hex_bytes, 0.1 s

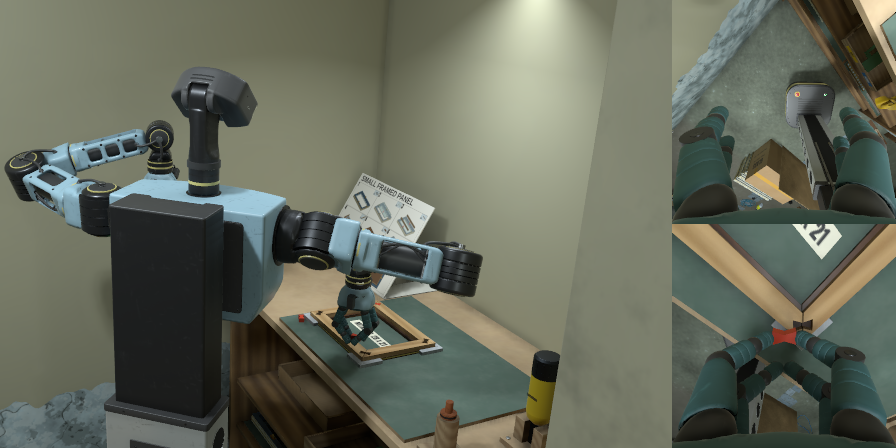R 88 813 1670, 0 100 0, 94 1 -34, 19, tips 19 -17 131, 19 18 131, -19 8 128, -19 -8 128. L -395 606 1813, 0 100 0, 97 0 -26, 112, tips 19 66 131, 19 -66 131, -19 -66 131, -19 66 131. Base. Camera 886, 2 30 95, 100 -6 0

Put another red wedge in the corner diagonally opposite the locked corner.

7FD81F841800800800F578008008008008008008008008008008008007FF8047FF800800800000800800800800800800800800800800800800800800800
